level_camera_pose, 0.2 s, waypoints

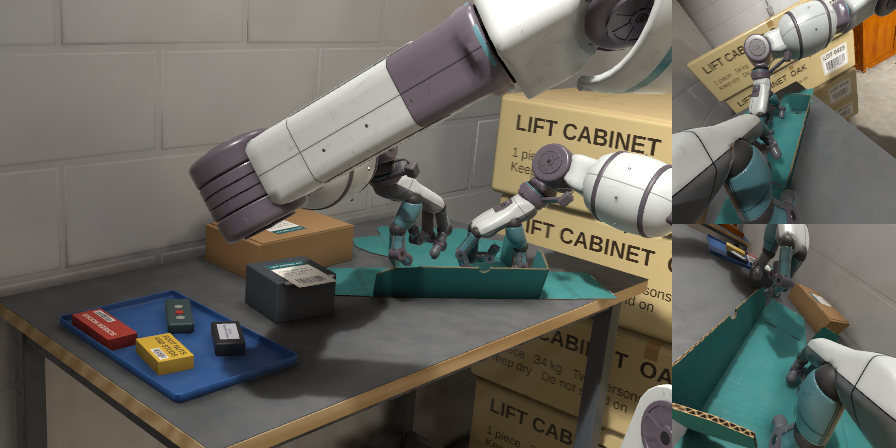R 347 562 1661, 3 100 0, -100 3 5, 34, tips 23 20 140, 23 95 140, 9 54 93. L 185 486 1508, 8 99 -7, -71 1 -70, 35, tips 23 -20 139, 23 -97 141, 9 -54 93. Base. Camera 571, 2 27 96, 100 -6 0
R587640665503600500400503505034t500500500i500500500m500500500 L546621627508599493429501430035t500500500i500500500m500500500 B500500500

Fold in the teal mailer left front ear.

R587644665504600500400504505035t501501500i500501502 L544622626515599497420510441036i500500501m500499500
